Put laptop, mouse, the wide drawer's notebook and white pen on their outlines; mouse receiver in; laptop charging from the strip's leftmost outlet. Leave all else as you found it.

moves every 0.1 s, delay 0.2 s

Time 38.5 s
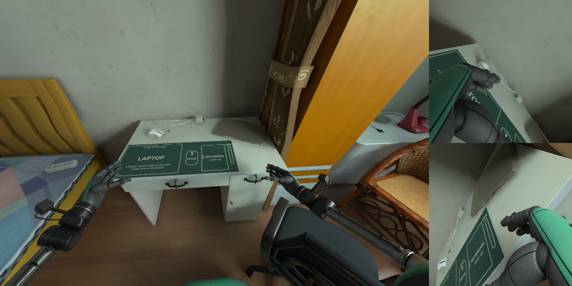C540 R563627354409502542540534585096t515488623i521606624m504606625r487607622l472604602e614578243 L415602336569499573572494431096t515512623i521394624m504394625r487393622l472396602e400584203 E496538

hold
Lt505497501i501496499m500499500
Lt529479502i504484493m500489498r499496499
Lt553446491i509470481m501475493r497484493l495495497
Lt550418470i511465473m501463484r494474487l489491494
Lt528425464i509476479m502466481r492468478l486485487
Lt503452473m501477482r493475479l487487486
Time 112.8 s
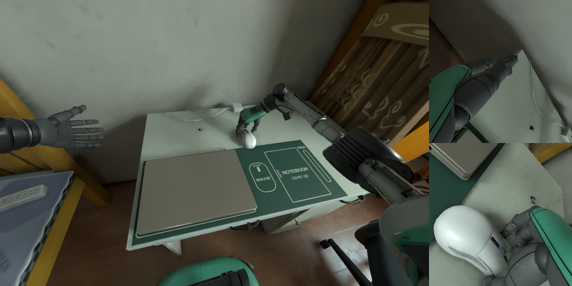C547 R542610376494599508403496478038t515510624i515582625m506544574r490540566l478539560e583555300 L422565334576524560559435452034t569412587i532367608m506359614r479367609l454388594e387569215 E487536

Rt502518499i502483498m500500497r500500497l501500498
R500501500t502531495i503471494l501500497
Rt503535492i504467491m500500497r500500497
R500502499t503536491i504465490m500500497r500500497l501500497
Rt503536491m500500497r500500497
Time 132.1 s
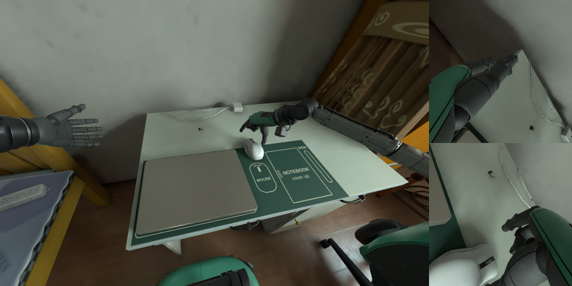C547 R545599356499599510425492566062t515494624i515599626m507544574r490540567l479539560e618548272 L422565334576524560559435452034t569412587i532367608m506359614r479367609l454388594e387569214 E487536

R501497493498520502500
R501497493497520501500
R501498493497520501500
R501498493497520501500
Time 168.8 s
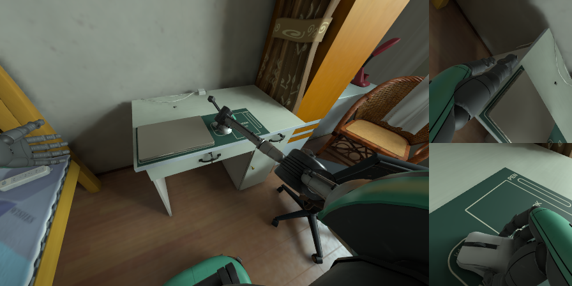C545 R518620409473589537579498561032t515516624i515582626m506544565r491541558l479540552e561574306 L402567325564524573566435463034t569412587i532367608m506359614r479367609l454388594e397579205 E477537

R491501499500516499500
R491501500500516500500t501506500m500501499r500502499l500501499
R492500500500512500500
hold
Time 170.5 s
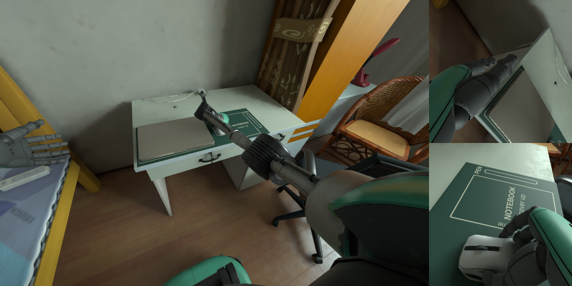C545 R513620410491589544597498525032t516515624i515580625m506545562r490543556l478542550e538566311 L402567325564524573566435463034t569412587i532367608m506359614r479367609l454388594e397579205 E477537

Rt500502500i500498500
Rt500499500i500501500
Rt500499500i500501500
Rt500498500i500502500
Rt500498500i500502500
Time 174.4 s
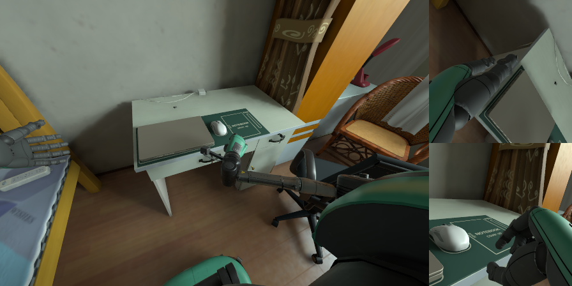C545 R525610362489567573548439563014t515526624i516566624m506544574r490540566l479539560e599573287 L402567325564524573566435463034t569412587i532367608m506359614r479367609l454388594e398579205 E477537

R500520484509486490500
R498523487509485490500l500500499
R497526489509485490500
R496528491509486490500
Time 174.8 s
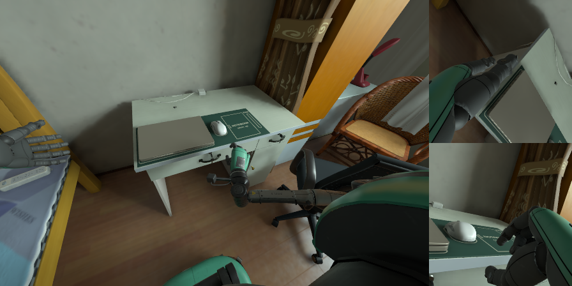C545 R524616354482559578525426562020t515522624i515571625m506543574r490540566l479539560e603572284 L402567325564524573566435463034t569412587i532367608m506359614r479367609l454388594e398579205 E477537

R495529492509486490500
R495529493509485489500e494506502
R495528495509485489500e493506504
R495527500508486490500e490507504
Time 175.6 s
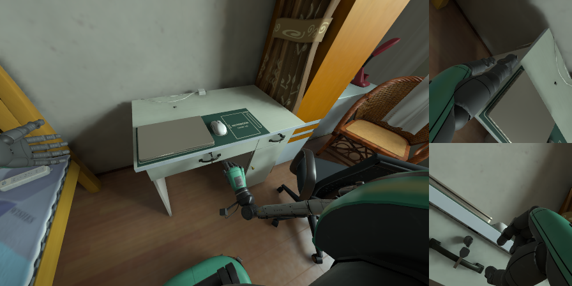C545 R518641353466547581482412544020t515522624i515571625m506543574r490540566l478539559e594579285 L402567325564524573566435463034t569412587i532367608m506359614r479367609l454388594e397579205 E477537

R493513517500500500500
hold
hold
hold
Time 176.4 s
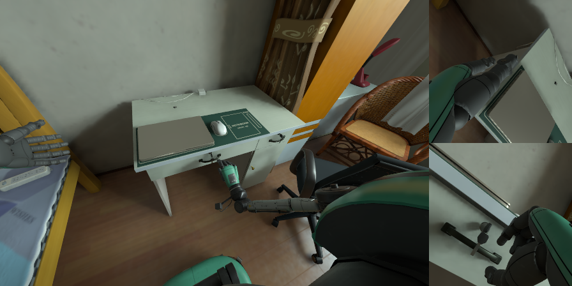C545 R515647359466547581482412544020t515522624i515571625m506543574r490540566l478539559e587583286 L402567325564524573566435463034t569412587i532367608m506359614r479367609l454388594e398579204 E477537

R489507521
R490505519
R492504517
R494503515
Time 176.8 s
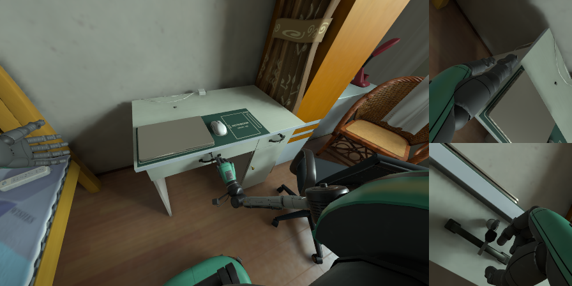C545 R512650367466547581482412543020t515522624i515571625m506543574r490540566l478539559e580586288 L402567325564524573566435463034t569412587i532367608m506359614r479367609l454388594e398579204 E477537

R497502509
R498500504
hold
R500499500
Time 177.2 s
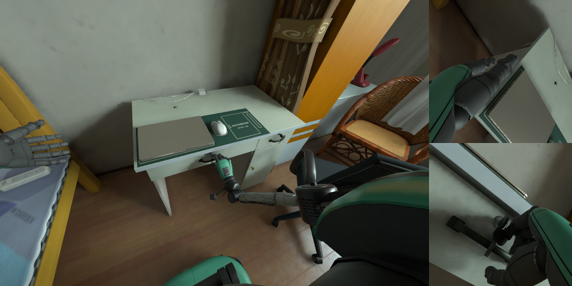C545 R510651371466547581482412543020t515522624i515571625m506543574r490540566l478539559e575587289 L402567325564524573566435463034t569412587i532367608m506359614r479367609l454388594e398579205 E477537

Rt500503500i500498500
Rt500505500i500496500
hold
Rt500504500i500496500
Rt500504500i500496500
Rt500504500i500496500
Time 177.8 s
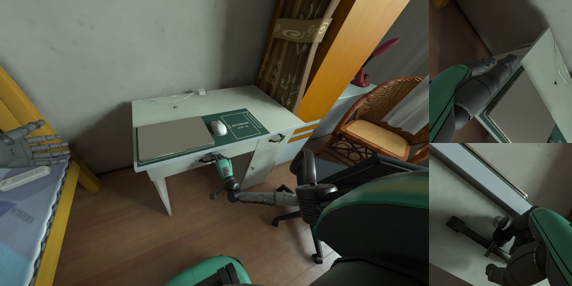C545 R510651371466547581482412544014t515527624i515567625m506543574r490540566l478539559e576587289 L402567325564524573566435463034t569412587i532367608m506359614r479367609l454388594e398579205 E477537

Rt500504500i500496500
Rt499504500i500496500
Rt499504500i500496500
Rt500504500i501495500
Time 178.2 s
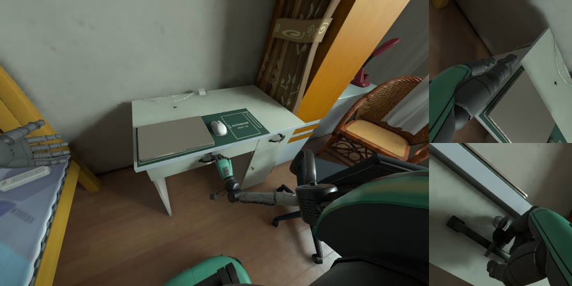C545 R510651371466547581482412544007t515531624i515563625m506543574r490540566l478539559e576587289 L402567325564524573566435463034t569412587i532367608m506359614r479367609l454388594e398579205 E477537

Rt500504500i500495500
Rt500504500i500495500
Rt500504500i499500500
Rt500504500i500501500
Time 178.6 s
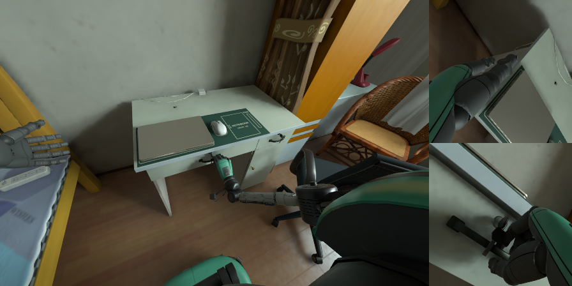C545 R510651371466547581482412544000t515536624i516558626m506543574r490540566l478539559e576587289 L402567325564524573566435463034t569412587i532367608m506359614r479367609l454388594e398579205 E477537

Rt500504500
Rt500505500
Rt502515494i503483494m500500498r500500498l501500499
Rt504529485i506468484m500500497r500500497l501500497
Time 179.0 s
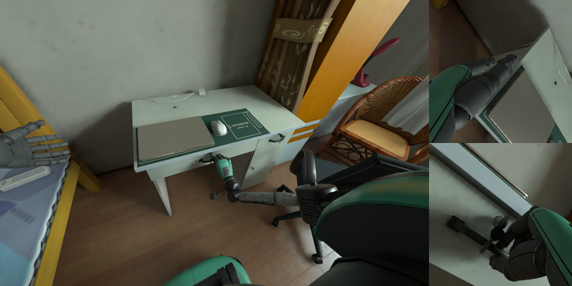C545 R510651371466547581482412544000t515540625i516559626m506543574r490540566l478539559e576587289 L402567325564524573566435463034t569412587i532367608m506359614r479367609l454388594e398579204 E477537

Rt506539474i509459473m500500497
Ri508462475m500500497r500500497l501500497
Ri508464476m500500497r500500497
Rt506536477i508464476m500500497l500500498
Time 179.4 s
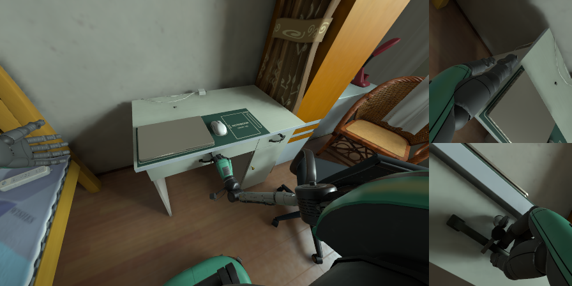C545 R510651372466548581482412544000t516544623i517553624m506543571r490540563l479539557e575587289 L402567325564524573566435463034t569412587i532367608m506359614r479367609l454388594e398579204 E477537

Rm500500497r500500497l500500498
Rm500500497l500500498
R501497495m500500497r500500497l500501498
R503497491m500500497l500501498
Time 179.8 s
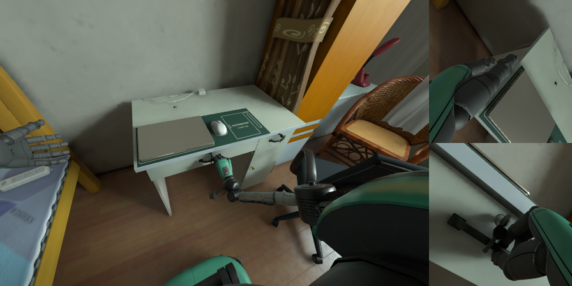C545 R510651372466548581482412544000t515544623i517553624m506544568r491540560l479539554e575587289 L402567325564524573566435463034t569412587i532367608m506359614r479367609l454388594e398579204 E477537

R506497485m500500497r499501498
R509497476m500501498l500501499
R512497469m500501498l500501499
R514497463r500501499
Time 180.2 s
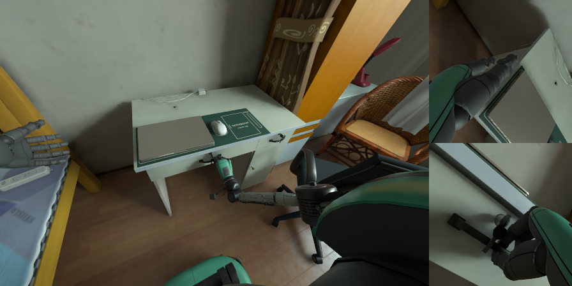C545 R511651369466548581482412544000t515544623i517553624m506544564r490540558l479540552e578587288 L402568324564524573566435463034t569412587i532367608m506359614r479367609l454388594e398579204 E477537

R516497458l500501499
R517497455
R518497455r500502499e524493489
R517497455e522493490
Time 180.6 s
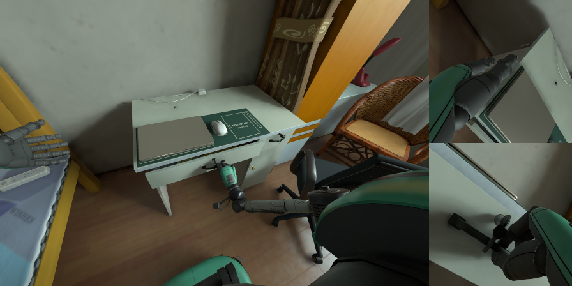C545 R516651357467548581482412544000t515544623i517553624m506545563r490541557l478542551e587585283 L402567325564524573566435463034t569412587i532367608m506359614r479367609l454388594e398579204 E477537

R517497455e520494489
R517497454
R517497454
R517497454
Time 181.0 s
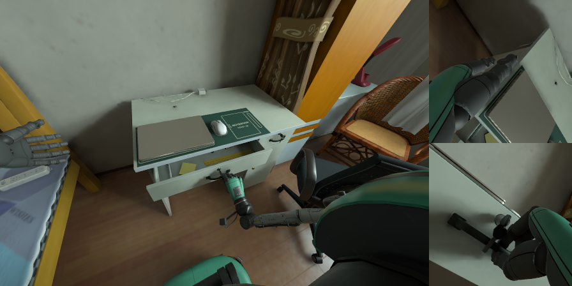C545 R522651342467548581482412544000t515544623i517553624m506545563r490543556l478542551e594583279 L402567324564524573566435463034t569412587i532367608m506359614r479367609l454388594e398579204 E477537

R517497454
R517498454
R517497454
R517497454
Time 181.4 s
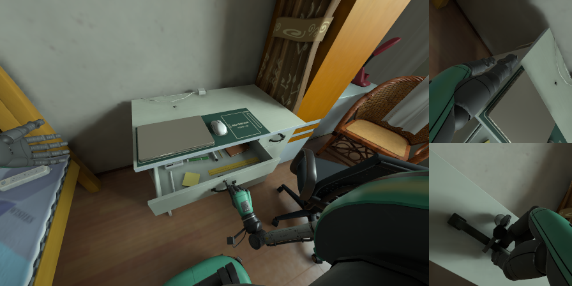C545 R529651326467548581482412544000t515544623i517553624m506545563r490543556l478542551e599581274 L402567324564524573566435463034t569412587i532367608m506359614r479367609l454388594e398579204 E477537

R517498454
R515498458
R513497464
R510497471
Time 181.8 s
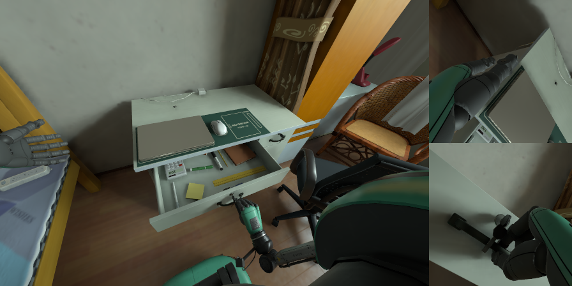C545 R535651311467548581482412544000t515545622i517553624m506545563r490543556l478542551e602580269 L402567324564524573566435463034t569412587i532367608m506359614r479367609l454388594e398579204 E477537

R507497477
R504497484
R502497489
hold
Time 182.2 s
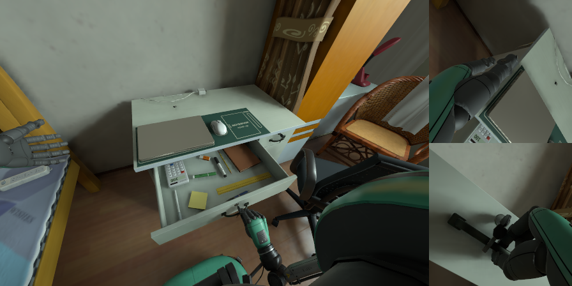C545 R538651304467548581482412544000t515545623i517553624m506545563r490543556l478542551e604580267 L402567324564524573566435463034t569412587i532367608m506359614r479367609l454388594e398579204 E477537

hold
hold
E497509
E490528
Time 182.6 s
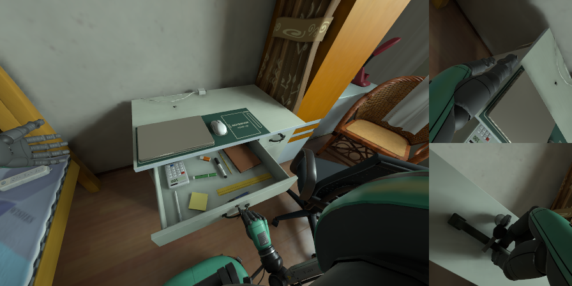C545 R538651303467548582482412544000t515545623i517553624m506545563r490543556l478542551e604580267 L402567324564524573566435463034t569412587i532367608m506359614r479367609l454388594e398579204 E477537

E484547
E482552
E487538
Rt506535477i508465476
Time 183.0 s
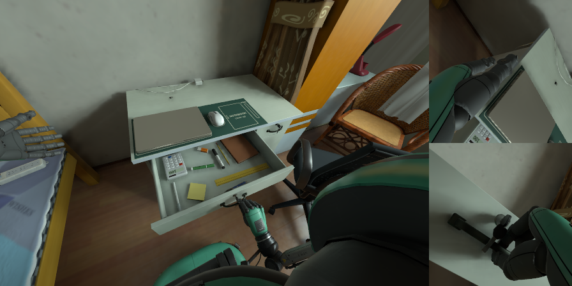C553 R535648307463548580480412543000t515545622i517553624m506545563r490543556l478542551e601578274 L397565322561524576568435466034t569412587i532367608m506359614r479367609l454388594e399577201 E474546

Rt506534477
Ri508466477
Rt506533477i508467477
Rt506532477
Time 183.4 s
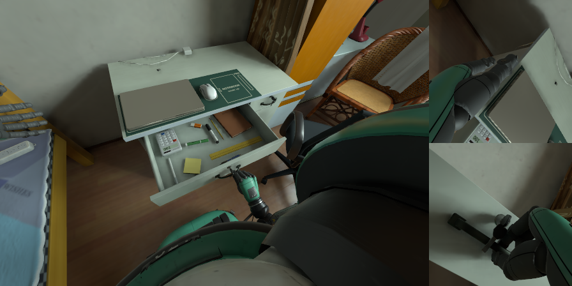C557 R533647310461548579479412543000t515544622i517553624m506545563r490543556l478542551e600577278 L395564321559524577569435468034t569412587i532367608m506359614r479367609l454388594e399576200 E473550

Ri509469478
R502498492500499500500t503519487i505480488m500500502r500499502l501499502
R502498493t500498498i501501501m500500504r500499504l501497503
Rt499485501i499514504m500497506r500498507l500499504
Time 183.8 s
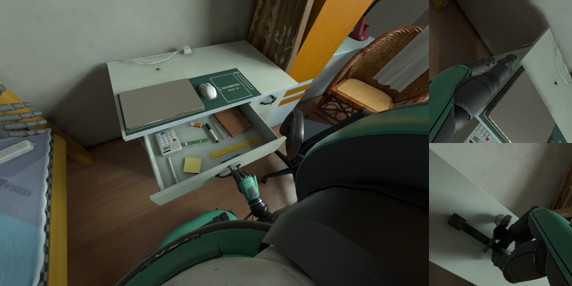C557 R533647310461548579479412543000t515544621i517552623m506545563r490543556l478542551e600577278 L395563321559524577569435468034t569412587i532367608m506359614r479367609l454388594e399576200 E473550

R502499495t500480502i499521504m500499507l500499503
R502499498t500476503i498525502m500501504r500500504l500501504
R504498500t500486502i499516501m500501504r500500502l501499504
R506497499t500494501i499506500r500500502l501499504
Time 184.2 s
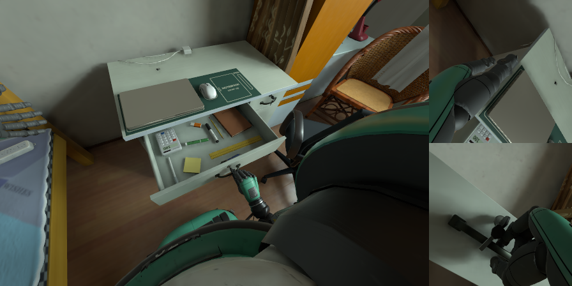C557 R533647309460548579479412543018t515525623i516571627m506544571r490541563l478540556e600576279 L395563321559524577569435468034t569412587i532367608m506359614r479367609l454388594e399576201 E473550

R509495497t500501501i499501499m500499503
R511491494i499497498r500500502l500500501
R511483492498499502500t500502500i500497499r500499501
R510473492495497503500i500498500e516475510
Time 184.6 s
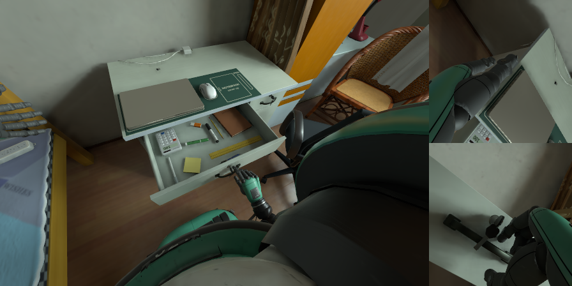C557 R536645307460548579478412543026t515519624i515576627m507543573r490541565l479539559e603574279 L395563321559524577569435468034t569412587i532367608m506359614r479367609l454388594e399576201 E473550

R507460492491496505500t500501500i500498500e521462515
R504449494489495506500t500501500
R501444495488494507500
R501448495489494507500
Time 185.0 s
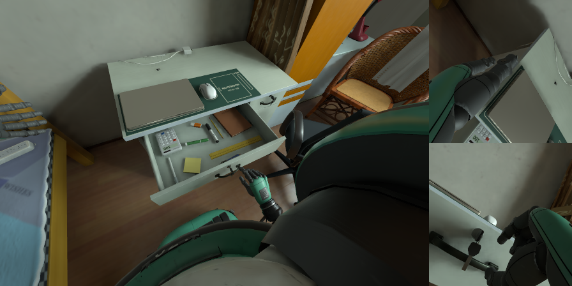C557 R539633304455553572481415550023t515521624i515573626m507543574r490540566l479539559e611559284 L395563321559524577569435468034t569412587i532367608m506359614r479367609l454388594e399576201 E473550

R500468497493496504500
Rt500501500
R500499500
hold
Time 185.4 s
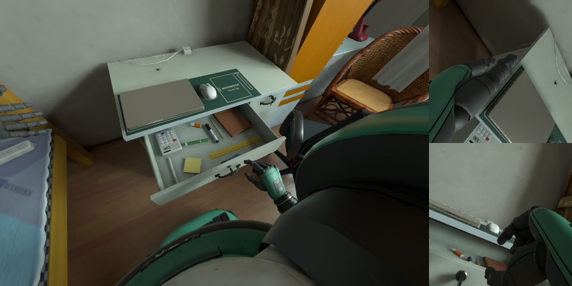C557 R539616302447558562483422560022t515521624i515573626m507543574r490540566l479539559e616545287 L395564321559524577569435468034t569412587i532367608m506359614r479367609l454388594e399576201 E473550

Ri500501500
Rt512506501i501515500m499499507r500500502
Rt537523494i505540495m498515537r499501521l501498506
Rt550543480i510558481m497562551r495531551l495511534
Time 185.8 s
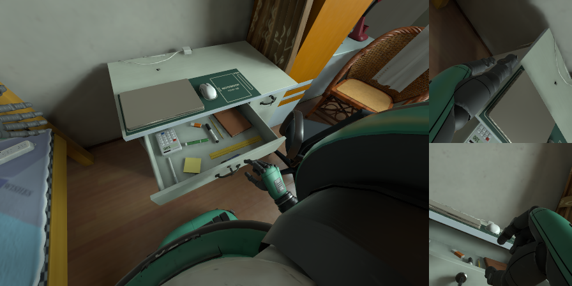C557 R539616302447558562483421559022t517523624i515576626m506543576r490540566l479539559e616545287 L395564321559524577569435468034t569412587i532367608m506359614r479367609l454388594e399576201 E473550

Rt538558464i517555468m500604522r489583544l481549544
Rt519544469i512531476m501598487r488601509l470582516
Rt502526481i510515483m502552476r492574481l475572490
Rt501509492m501518482r497534475l490539477
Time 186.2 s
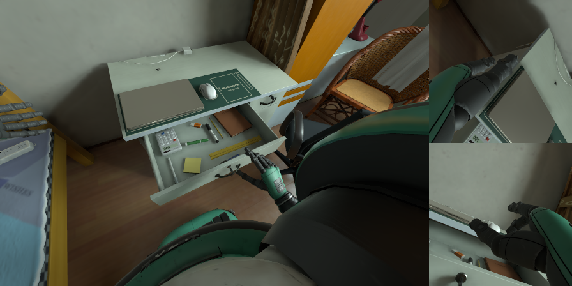C557 R539616302447558562483421559047t570578594i530641600m505639615r480613619l461584606e616545287 L395564321559524577569435468034t569412587i532367608m506359614r479367609l454388594e399576201 E473550

Rt498504497r499512487l499512488
Rt499502498
R497499502498500501500i499495506m500501499r501496505l501500500 L504501501
R484496511492501502500i498489512m500494506r501489512l501494506 L518508504498497503500
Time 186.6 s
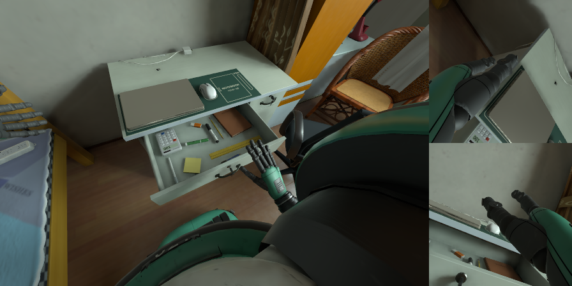C557 R539616302447558562483421559047t569587587i535646593m506654602r477648593l451623583e616545287 L395564321559524577569435468034t569412587i532367608m506359614r479367609l454388594e399576201 E473550

R471493520485501503500i498487514m500491509r501489512l502492509 L533514507496494505500
R465491524481501503500i499493507m500490509r501490509l501494505 L540517508495493505500
R465491525481501503500i499496504m500495505r501495504l501496503 L541518509495493505500
R466491530482501503500m500496503r501497502l499502498 L542518509495493506500
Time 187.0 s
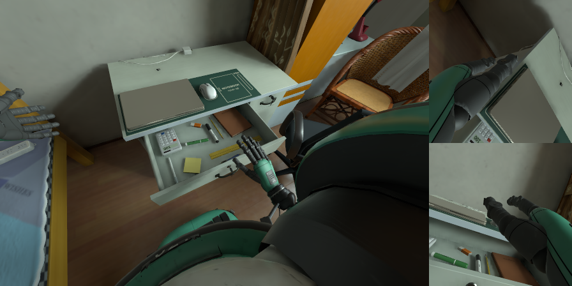C557 R529614309445566551486433573037t569588586i533634606m506645610r478636606l453613594e615542289 L406569323552530580574438475034t569412587i532367608m506359614r479367609l454388594e402578203 E473550

R467491535483501503500l499502497 L542518509495494506500
R465491537483502503500m500498501l499502497 L541518509495494506500
R462491536483502503500l500502498 L541518509495493506500
R461491528482501503500 L541518509495493506500e520511526
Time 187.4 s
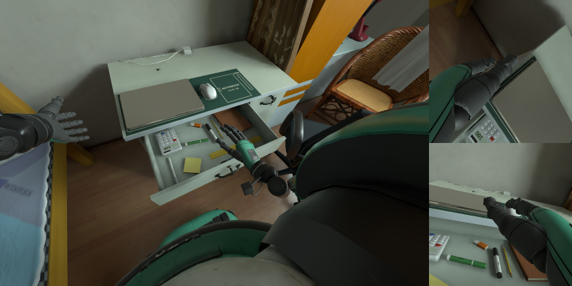C557 R515612321443575534490452587034t569588586i532632608m506641614r479633608l453612595e614540292 L422577327541540582581443487034t569412587i532367608m506359614r479367609l454388594e408584211 E473550

R463491518482501504500l500503497 L541517509496493505500e521509527
R467491510482502504500l499502497 L541517509496494505500
R470491507481502503500 L541518509495494506500
R469491513481501503500 L541518509495493506500
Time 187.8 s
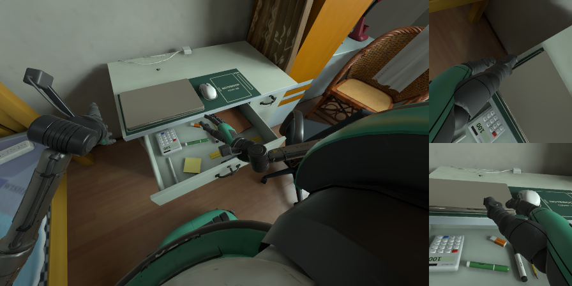C557 R500608329439578515493476597034t569588586i532632608m506641614r479633608l454612595e610546296 L439585331530548582586449499034t569412587i532367608m506359614r479367609l454388594e418588222 E473550

R466492520481501503500e478513520 L541518509495493506500e530504528
R464492524481501504500 L541518510495494505500e530501527
R464492524481502504500m500498502r500498502l499506494 L541518510495494505500e532499526
R464492524481502504500t498501500i500497502m500494504r500495504l499504496 L541518509495493505500e535498525
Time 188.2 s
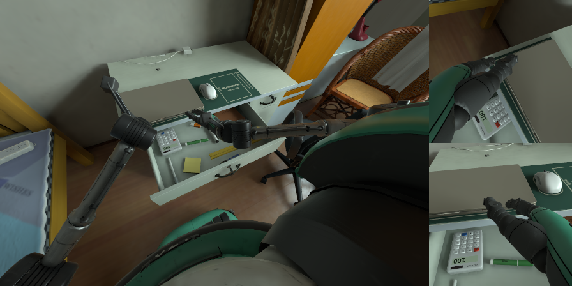C557 R486605335436577494495503600034t569588586i532632608m506641614r479633608l454612596e601552304 L456593335517556581589457511034t569412587i532367608m506359614r479367609l454388594e430590234 E473550

R468493522483501503500t496503499i499494504m500490507r501492506l500502498 L538517508496494505500e533497522
R481495513489500502500t495504499i499491506m500487508r501489507l501498501 L523510505497496503500
R493498504t502499501i500503498m500506496r499504497l500501499 L508503501499499501500
hold
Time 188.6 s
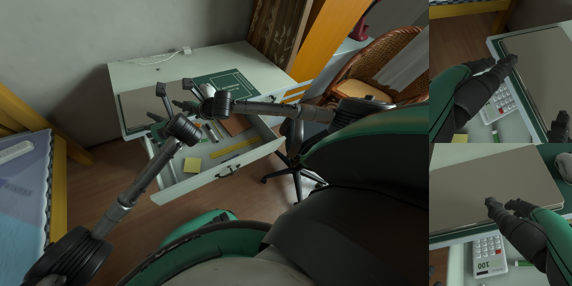C557 R473602343433571478495526596024t566590586i531626612m506631621r480625615l454611596e590555311 L470599338507562579591463521034t569412587i532367608m506359614r479367609l454388594e443589242 E473550

Rt503497501
hold
Rr500501499
R501500500
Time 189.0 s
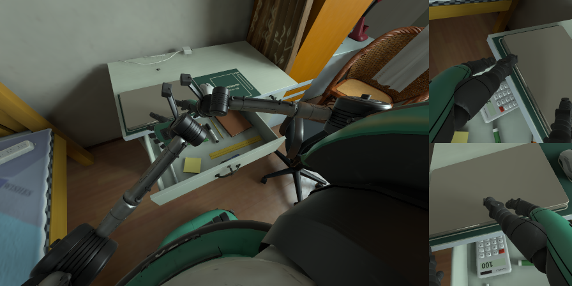C557 R473602343433570478495526596034t568588587i532632608m506641614r479632609l454612595e590555312 L470599338507561579591463521034t569412587i532367608m506359614r479367609l454388594e443589242 E473550

R501500500
hold
L500500500
hold
hold
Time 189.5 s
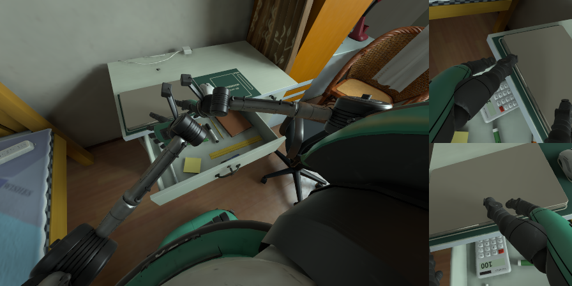C557 R473602343433570478495526596034t569588587i532632608m506641614r479633609l454612595e590555311 L470599338507562578591463521034t569412587i532367608m506359614r479367609l454388594e443589242 E473550

B502496495
B506486482
B512472465
B517459449
B520449437
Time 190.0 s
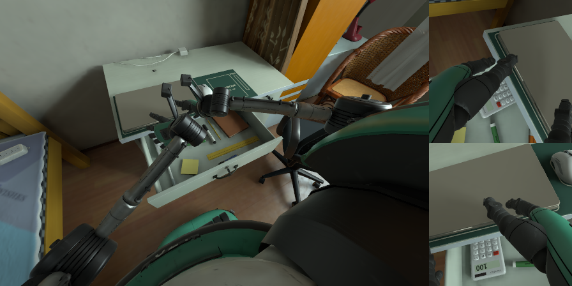C557 R474602343433571478495525597034t569588587i532632608m506641614r479633609l454612595e592556313 L470599339508561579590463520034t569412587i532367608m506359614r479367609l454388594e444589244 E473550

B522444431
B522444431
B520449436
B516458446
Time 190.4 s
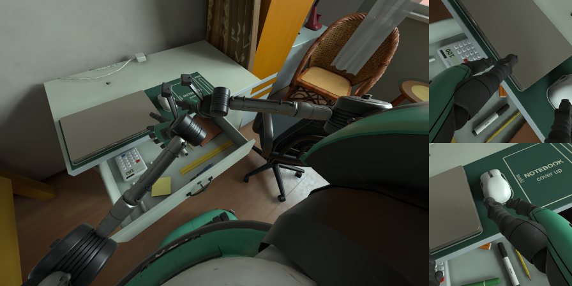C557 R473603343433570478495526596034t569588587i532632608m506641614r479633609l454612595e586555310 L470600338507562578591463521034t569412587i532367608m506359614r479367609l454388594e440589238 E473550

B512470461
B507484479
hold
hold
